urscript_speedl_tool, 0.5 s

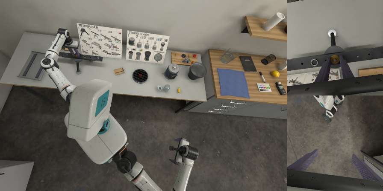R 338 964 -45, 0 100 0, 37 0 93, 128. L -512 1078 788, 0 100 0, -100 0 5, 32. Base. Camera 1218, 12 93 35, 99 -12 0

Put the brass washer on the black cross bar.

speedl(in_tool([0.000, 0.000, 0.000, 0.00, 0.00, 0.00]), a=5) # right
rq_move(0) # right
speedl(in_tool([0.000, 0.000, 0.003, 0.00, 0.00, 0.00]), a=5) # left
rq_move(167) # left
set_base([0.000, 0.000, 0.000])
